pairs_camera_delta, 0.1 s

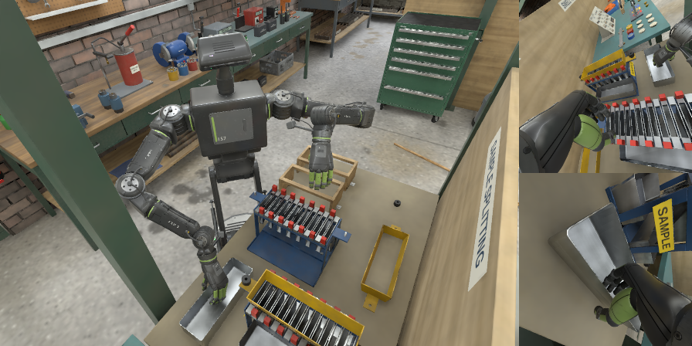R -176 430 1036, -41 83 39, 82 52 -25, 36, tips 15 21 124, 21 72 125, 4 72 125, -12 73 122, -27 75 109. L 185 29 985, 4 74 67, 13 -67 73, 26, tips 15 -26 124, 21 -67 125, 4 -67 125, -13 -68 121, -27 -70 109. Base. Camera 1024, -5 -74 -67

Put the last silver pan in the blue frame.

R: position x=+0 y=+0 z=+0 grip=-9 thumb thumb_x=+0 thumb_y=+5 thumb_z=+0 index index_x=+0 index_y=-5 index_z=+0 middle middle_x=+0 middle_y=-5 middle_z=+0 ring ring_x=+0 ring_y=-5 ring_z=+0 little little_x=+0 little_y=-5 little_z=+0 | L: position x=+0 y=+0 z=+0 grip=+1 thumb thumb_x=+0 thumb_y=+1 thumb_z=+0 index index_x=+0 index_y=-1 index_z=+0 middle middle_x=+0 middle_y=+0 middle_z=+0 ring ring_x=+0 ring_y=+1 ring_z=+1 little little_x=+0 little_y=+0 little_z=+0 | base forward=+0 left=+0 turn_left=+0.0
